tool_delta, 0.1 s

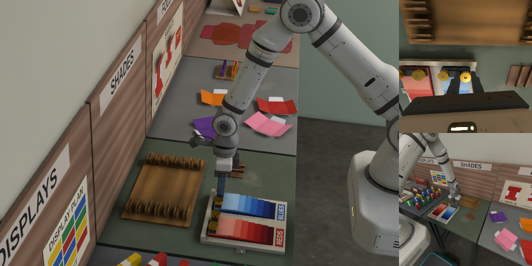R 116 1015 1408, 0 100 0, 5 0 100, 25. Base. Camera 1067, 3 51 86, 100 -5 0

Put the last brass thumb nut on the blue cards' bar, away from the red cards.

R500500501500500500515 B500500500
